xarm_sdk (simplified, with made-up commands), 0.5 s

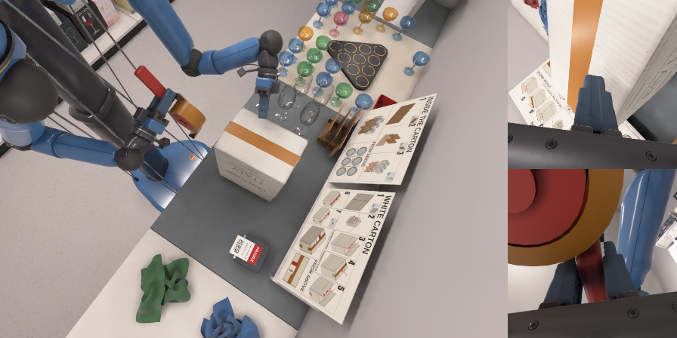R 218 0 472, 21 96 21, -81 29 -52, 27. L 512 71 374, 13 -73 -67, 18 68 -71, 0. Base. Camera 536 -384 1105, -1 33 -94, 97 24 7
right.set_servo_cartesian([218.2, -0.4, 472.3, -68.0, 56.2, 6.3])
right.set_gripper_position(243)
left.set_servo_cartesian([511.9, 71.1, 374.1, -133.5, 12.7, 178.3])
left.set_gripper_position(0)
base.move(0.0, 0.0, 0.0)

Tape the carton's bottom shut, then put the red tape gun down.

right.set_servo_cartesian([279.2, -21.4, 516.0, -27.5, 68.2, 43.0])
right.set_gripper_position(3)
left.set_servo_cartesian([510.7, 70.9, 374.2, -133.6, 12.8, 178.2])
base.move(-0.1, 0.0, 0.0)
